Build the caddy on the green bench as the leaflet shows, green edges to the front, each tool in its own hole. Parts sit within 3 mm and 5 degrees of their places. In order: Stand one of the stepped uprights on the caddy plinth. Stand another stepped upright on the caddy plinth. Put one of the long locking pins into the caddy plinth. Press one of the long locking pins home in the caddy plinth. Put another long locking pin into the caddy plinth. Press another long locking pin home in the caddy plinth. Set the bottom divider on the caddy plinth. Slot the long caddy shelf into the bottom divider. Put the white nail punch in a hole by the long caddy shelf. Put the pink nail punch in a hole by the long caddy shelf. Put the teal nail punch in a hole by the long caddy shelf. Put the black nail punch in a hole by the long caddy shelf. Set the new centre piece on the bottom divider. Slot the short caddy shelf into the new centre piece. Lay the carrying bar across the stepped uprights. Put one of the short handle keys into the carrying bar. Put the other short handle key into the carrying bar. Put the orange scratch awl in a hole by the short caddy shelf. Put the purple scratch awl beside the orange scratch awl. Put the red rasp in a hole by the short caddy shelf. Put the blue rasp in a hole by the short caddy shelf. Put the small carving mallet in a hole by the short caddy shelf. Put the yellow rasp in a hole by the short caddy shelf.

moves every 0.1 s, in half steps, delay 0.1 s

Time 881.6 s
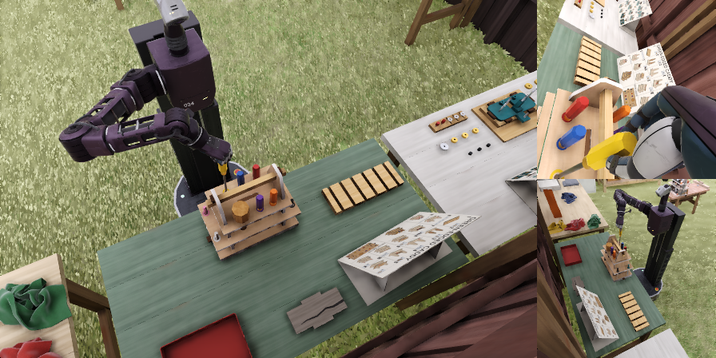C561 R462723390500600498600500493012t512522604i513555605m505538553r491536547l481535543e373690383

R501510503
R501510503
R501510503
R501510503
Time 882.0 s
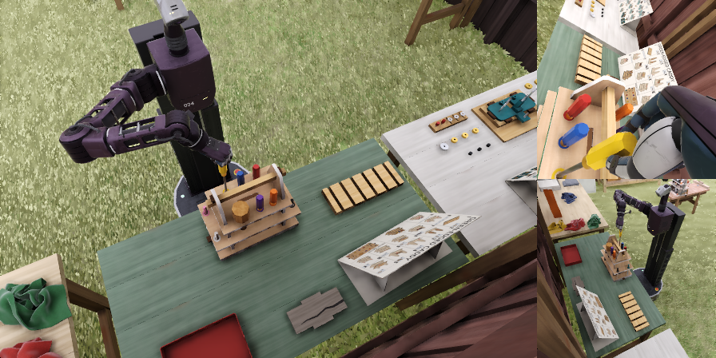C561 R462725390500600498600500493012t512522604i513555605m505538553r491536547l481535543e373691383

R501510503t503512497
R503508504
R503506504
hold
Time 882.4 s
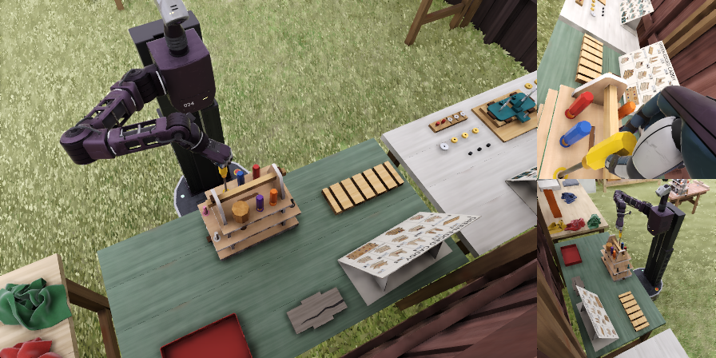C561 R462727390500600498600500493012t514522604i513555605m505538553r491536547l481535543e373692382

hold
hold
R498518499501500498500
R496538496504500497500t500512497e485520499
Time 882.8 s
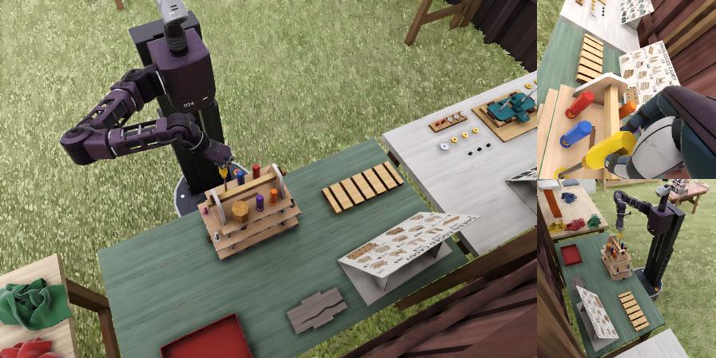C561 R462729390500600498600500493012t514522604i513555605m505538553r491536547l481535543e373693382

R495554493505500498500e486528497
R496558494e488530496
R498560499e491532496
R501558503e497526496
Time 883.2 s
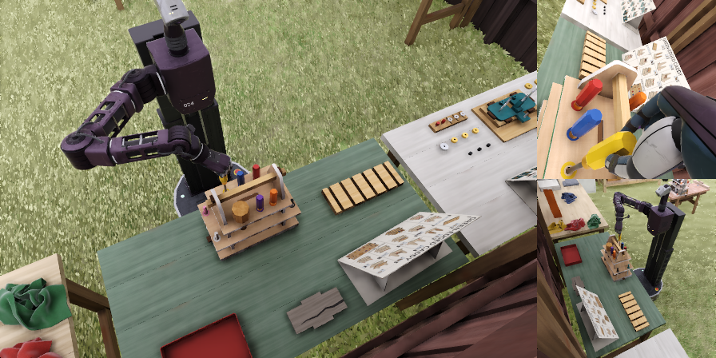C561 R461740388501600501600499493011t513522604i513555605m505538553r491536547l481535543e371699382

R501552503
R501546503
R501542503
R501540503
